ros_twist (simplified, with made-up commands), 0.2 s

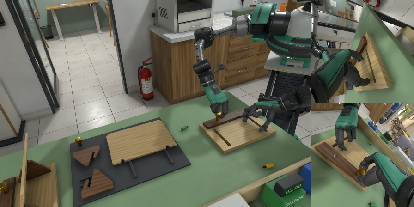R 570 -242 75, -1 0 -100, 46 89 -1, 19, tips 15 30 124, 23 64 125, 6 64 125, -10 40 61, -21 40 55. L 528 -94 34, 50 -30 -81, 44 90 -6, 67, tips 13 -7 124, 22 -90 125, 7 -89 125, -10 -40 65, -21 -39 59. Base. Camera 1355 -27 665, -68 -48 -55, -53 84 -8

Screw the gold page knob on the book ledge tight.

right_twist: {linear: {x: -0.001, y: 0.002, z: -0.002}, angular: {x: 0.00, y: 0.02, z: -1.62}}
right_gripper: {position: 0.005}
right_thumb: {thumb_x: 0.000, thumb_y: 0.013, thumb_z: -0.005}
right_index: {index_x: 0.000, index_y: 0.000, index_z: 0.000}
right_middle: {middle_x: 0.001, middle_y: -0.005, middle_z: -0.004}
right_ring: {ring_x: 0.000, ring_y: 0.000, ring_z: -0.008}
right_little: {little_x: -0.001, little_y: 0.000, little_z: -0.006}
left_twist: {linear: {x: 0.000, y: 0.000, z: 0.000}, angular: {x: 0.00, y: 0.00, z: 0.00}}
left_gripper: {position: 0.068}
left_thumb: {thumb_x: 0.000, thumb_y: 0.000, thumb_z: 0.000}
left_index: {index_x: 0.000, index_y: 0.000, index_z: 0.000}
left_middle: {middle_x: 0.000, middle_y: 0.000, middle_z: 0.000}
left_ring: {ring_x: 0.000, ring_y: 0.000, ring_z: 0.000}
left_little: {little_x: 0.000, little_y: 0.000, little_z: 0.000}
cmd_vel: {linear: {x: 0.000, y: 0.000}, angular: {z: 0.00}}
